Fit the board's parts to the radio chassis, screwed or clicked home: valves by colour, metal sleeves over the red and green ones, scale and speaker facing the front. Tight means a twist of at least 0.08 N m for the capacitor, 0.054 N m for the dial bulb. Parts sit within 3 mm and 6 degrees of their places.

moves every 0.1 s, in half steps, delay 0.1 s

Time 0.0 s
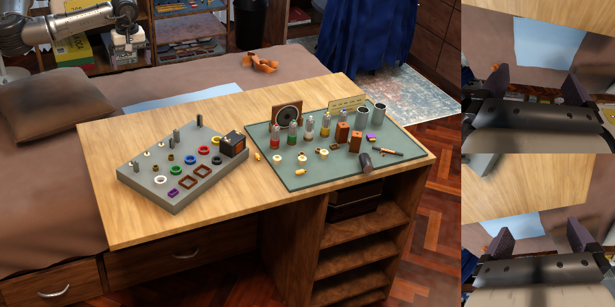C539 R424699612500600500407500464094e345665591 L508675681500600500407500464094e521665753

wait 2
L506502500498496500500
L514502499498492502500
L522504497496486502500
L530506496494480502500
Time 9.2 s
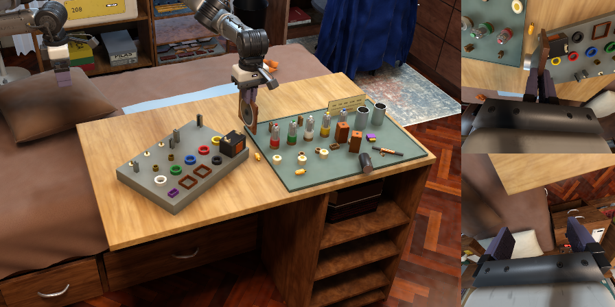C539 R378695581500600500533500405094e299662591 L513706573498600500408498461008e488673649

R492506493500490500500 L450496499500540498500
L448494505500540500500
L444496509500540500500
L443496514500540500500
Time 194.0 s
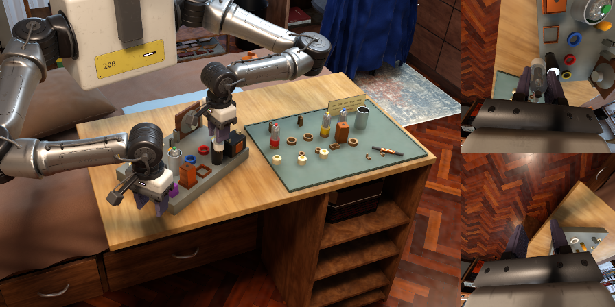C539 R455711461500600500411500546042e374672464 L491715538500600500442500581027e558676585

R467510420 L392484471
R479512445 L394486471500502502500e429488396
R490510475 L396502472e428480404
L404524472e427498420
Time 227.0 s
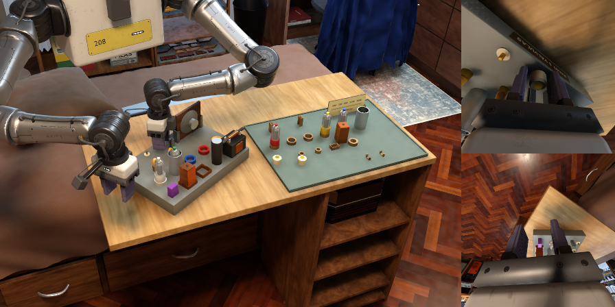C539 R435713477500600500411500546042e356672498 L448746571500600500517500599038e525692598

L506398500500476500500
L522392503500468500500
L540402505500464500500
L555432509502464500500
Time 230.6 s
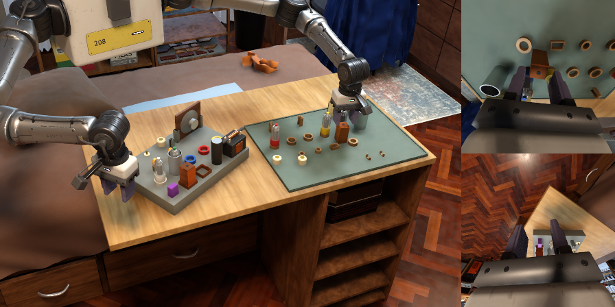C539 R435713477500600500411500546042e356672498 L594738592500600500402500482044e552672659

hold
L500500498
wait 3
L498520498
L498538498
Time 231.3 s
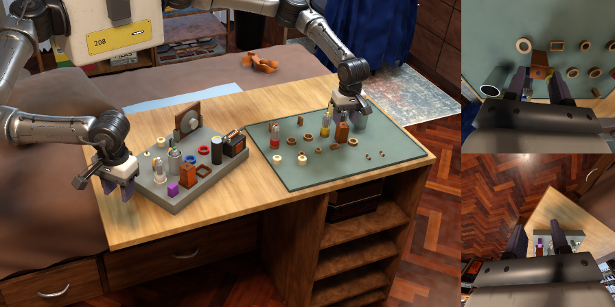C539 R435713477500600500411500546042e356672498 L594738592500600500402500482044e552672659

L498544500e499512488
L500534502
L502518500500500498500
hold
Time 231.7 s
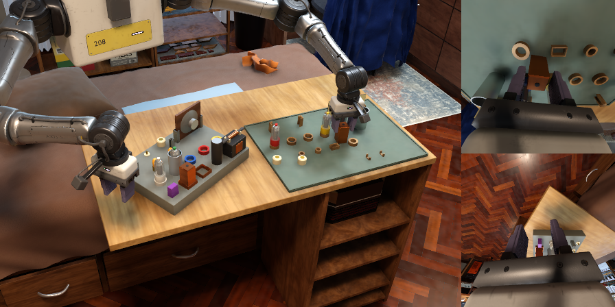C539 R435713477500600500411500546042e356672498 L593746591500600500402500482044e552674657

hold
L500500500500500500460
L500500500500500500460
L500500500500500500460
hold
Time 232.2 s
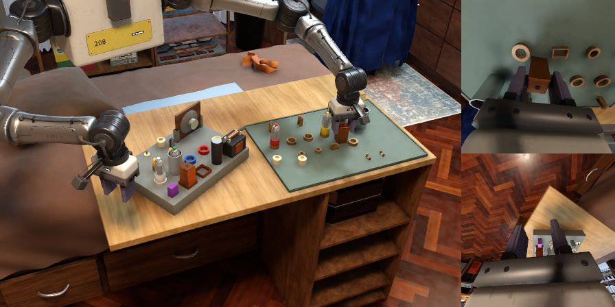C539 R435713477500600500411500546042e356672498 L593747591500600500402500482044e552675657

hold
L500500500500500500466
hold
hold
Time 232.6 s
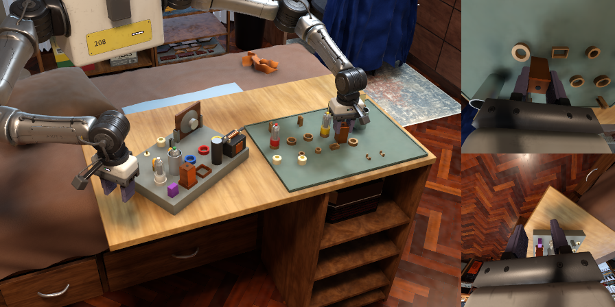C539 R435713477500600500411500546042e356672498 L593747591500600500402500482031e552675657

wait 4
L500476500500502500500
L496450498500504500500
L477424487500510500500
L454418477500514500500
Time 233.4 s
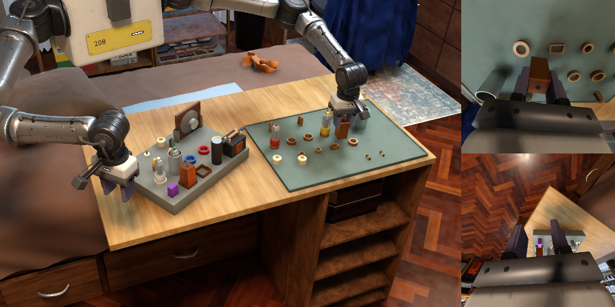C539 R435713477500600500411500546042e356672498 L593740591500600500401500484031e552673658

L430438464500522500500
L413462459500526502500
L403476452502526502500e501490490
L399478450502524500500
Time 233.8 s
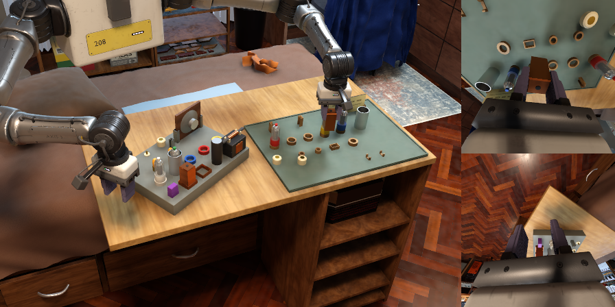C539 R435713477500600500411500546042e356672498 L578729584500600500400500499031e553669661

L397478448500522500500
L397480450500520502500
L397478448500520502500
L399478448500522502500
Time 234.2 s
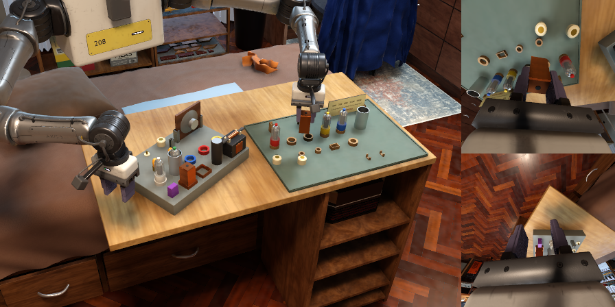C539 R435713477500600500411500546042e356672498 L556724574501600500401500515031e553668656

L397478448500522500500e499500446
L397480450500522500500e496498438
L397480450500522500500e494498434
L397478448500522502500
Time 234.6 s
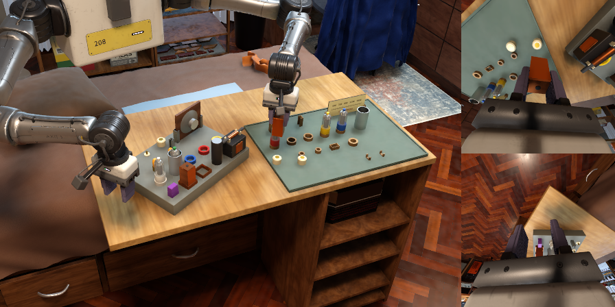C539 R435713477500600500411500546042e356672498 L535720564501600500405501530031e552669645

L397478448500520502500
L397478450500520500500
L397480450500522500500
L399480450500522500500
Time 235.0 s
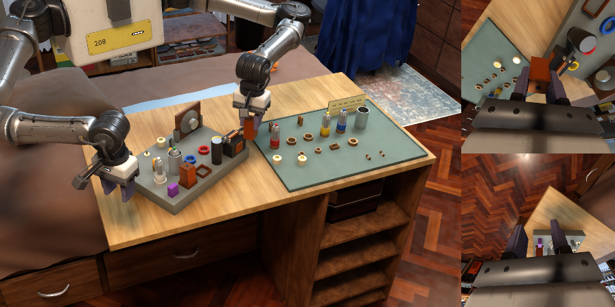C539 R435713477500600500411500546042e356672498 L514715553501600500410501544031e549670629

L399480448500522502500
L399484448500524500500e460492410
L405504454500522500500
L417532461500518500500
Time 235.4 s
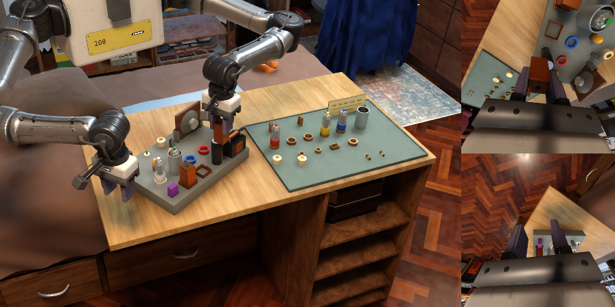C539 R435713477500600500411500546042e356672498 L492712543501600501419500558031e542670611

L440568472500510502500
L465588484
L486582495
L498560500
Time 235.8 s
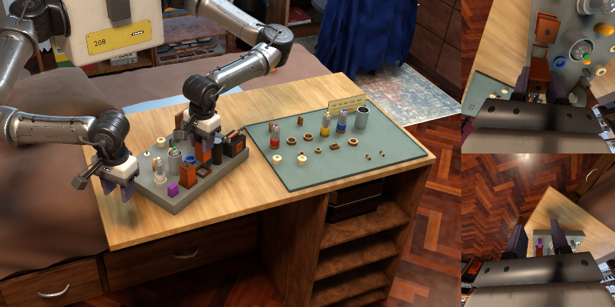C539 R435713477500600500411500546042e356672498 L482726538500600501422500563031e534676601

L500530500
L502510500
hold
hold
L500500500
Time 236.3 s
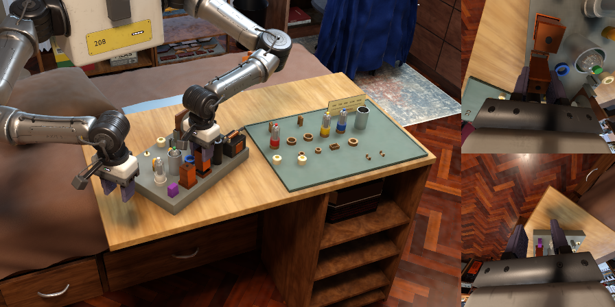C539 R435713477500600500411500546042e356672498 L481732538500600501422500563031e533681601

hold
L500504500
L498512500502502498500
L498518502
L498520500502500500500
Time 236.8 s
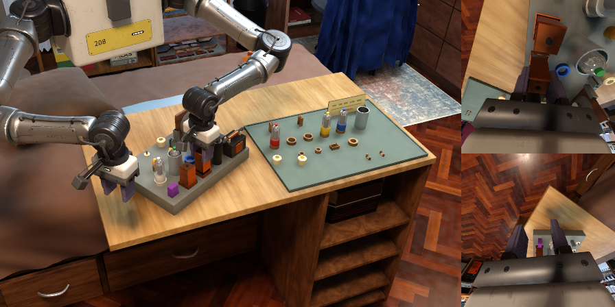C539 R435713477500600500411500546042e356672498 L481733538501600501423500564031e533681601

L500520500
L500518500
L500520500
L500522500
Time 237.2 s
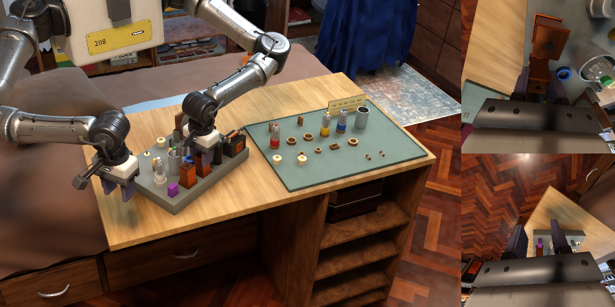C539 R435713477500600500411500546042e356672498 L481737538501600502423499563031e532683601

L500518500
L500518500
hold
hold
L500522500
L500524500
L500528500
L500530500
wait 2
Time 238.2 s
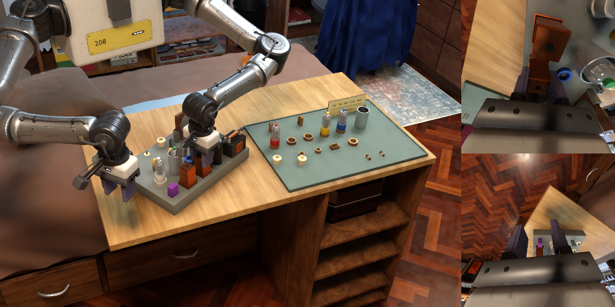C539 R435713477500600500411500546042e356672498 L481737538501600501423499564031e532683601

L500518500
L500508500502500500511
L500504500
hold
hold
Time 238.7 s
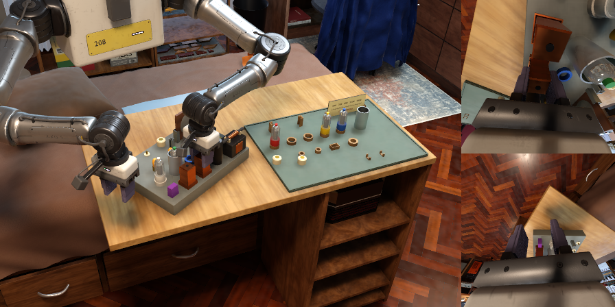C539 R435713477500600500411500546042e356672498 L481737538501600502423499564031e532684601

hold
hold
hold
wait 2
L500476500
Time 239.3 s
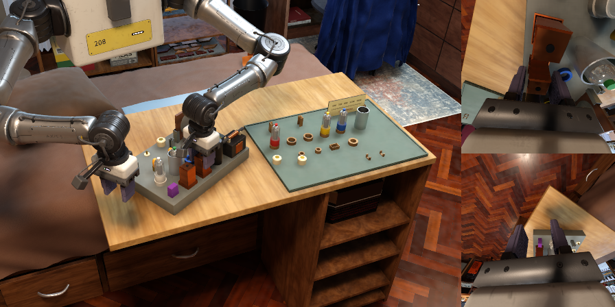C539 R435713477500600500411500546042e356672498 L481738538501600502423499564042e532684601

L502450500500498500497e510466495
L510422501498494500500e516454499
L522412507500488500500
L549434517500482500500
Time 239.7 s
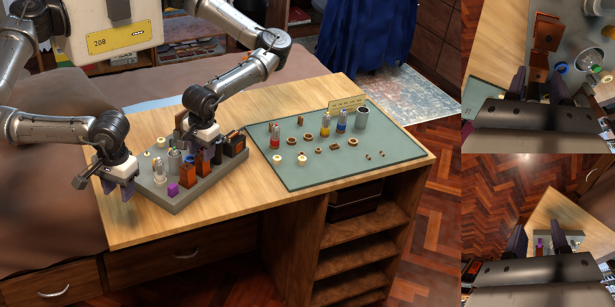C539 R435713477500600500411500546042e356672498 L482729538501600502422499562042e533678601

L574470525500478500500
L592510530500478500500
L598534532500480500500
L600546534500482500500
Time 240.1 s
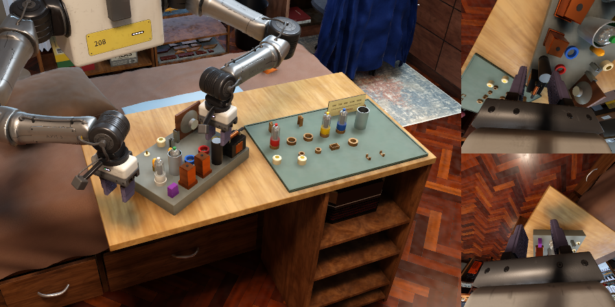C539 R435713477500600500411500546042e356672498 L495721543500600501414500551039e541674610

L598546534500484500500
L600546532498484500500e522504563
L600546532498482498500
L600546534500482498500
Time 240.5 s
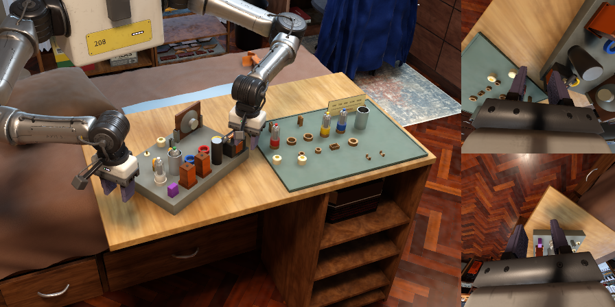C539 R435713477500600500411500546042e356672498 L516730549500600501408499540039e546676624

L598546534500484500500
L600546532500484500500
L600546532498484500500
L596544530498484498500
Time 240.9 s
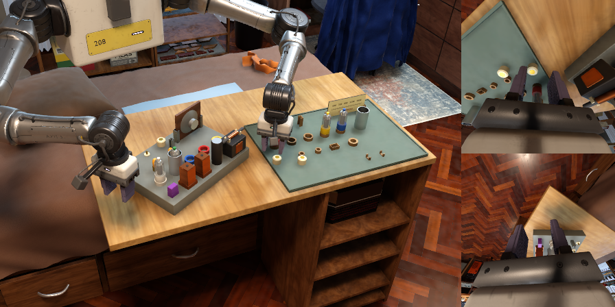C539 R435713477500600500411500546042e356672498 L537740556500600501404500528039e549678635

L592542530500484498500
L572534524500486500500e501502514
L551524517
L526512506498496498500
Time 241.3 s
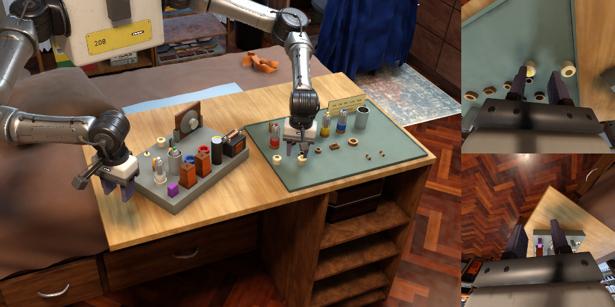C539 R435713477500600500411500546042e356672498 L555748562500600501402500518039e549680640

L508506503500498498500
hold
hold
L500516498
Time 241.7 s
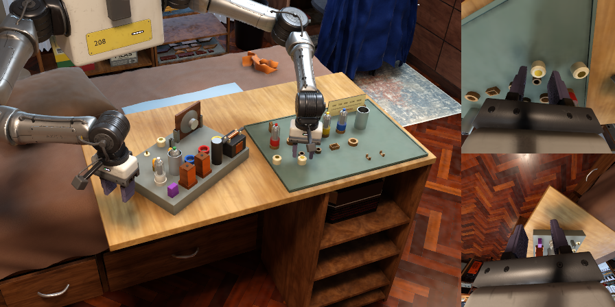C539 R435713477500600500411500546042e356672498 L558750563500600500401500516039e549680641

L500530498
L498536498
L498528500
hold
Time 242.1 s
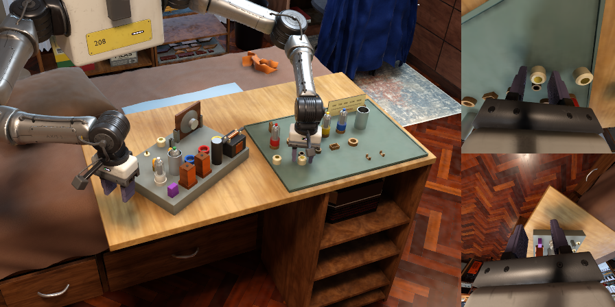C539 R435713477500600500411500546042e356672498 L558755562500600500401500516039e548682639

hold
L502500500
L500502500500500500461
hold
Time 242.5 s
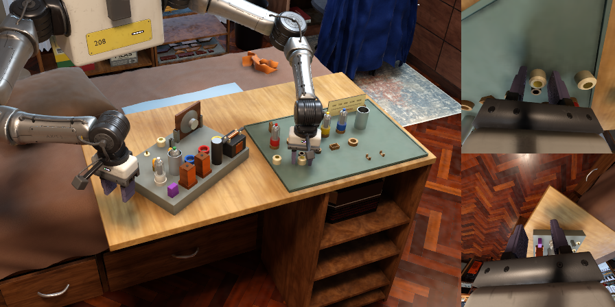C539 R435713477500600500411500546042e356672498 L558756563500600500401500516039e548683639

L500500500
hold
hold
hold
